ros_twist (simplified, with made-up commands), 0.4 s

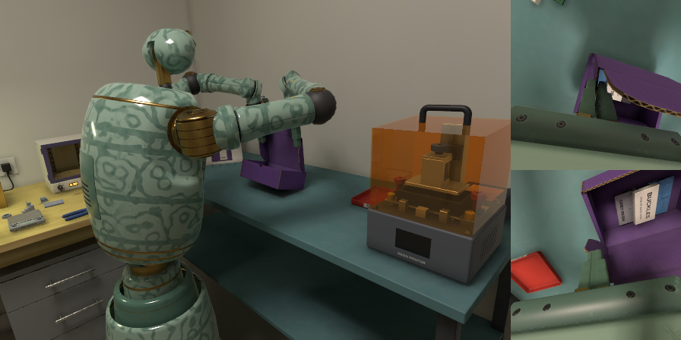R 553 -81 188, 5 -2 -100, 0 100 -2, 0. L 539 116 182, 21 5 -98, 18 -98 -2, 5. Base. Camera -211 -938 435, 53 80 -28, 82 -57 -7

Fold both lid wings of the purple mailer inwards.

right_twist: {linear: {x: -0.039, y: -0.020, z: -0.048}, angular: {x: 0.02, y: -0.74, z: -0.08}}
right_gripper: {position: 0.000}
left_twist: {linear: {x: -0.015, y: -0.019, z: -0.050}, angular: {x: 0.06, y: -0.75, z: -0.09}}
left_gripper: {position: 0.000}
cmd_vel: {linear: {x: 0.000, y: 0.000}, angular: {z: -0.003}}
